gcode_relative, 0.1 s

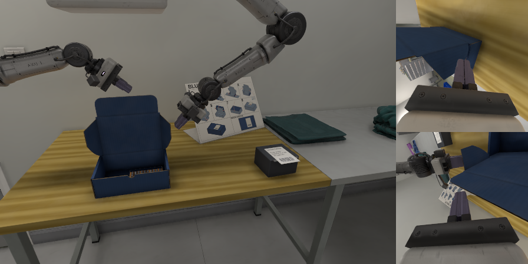R -15 6 318, -1 77 -64, 1 -64 -77, 0. L 7 173 178, -4 -67 -75, 4 74 -67, 0. Base. Camera 775 89 480, -90 19 -40, 21 98 -1

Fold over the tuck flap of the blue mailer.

T1 G91 G1 X1.1 Y-0.1 Z-7.8 A0.0 B0.0 C0.0 S3.9
T2 G91 G1 X0.0 Y0.0 Z0.0 A0.0 B0.0 C0.0 S4.8
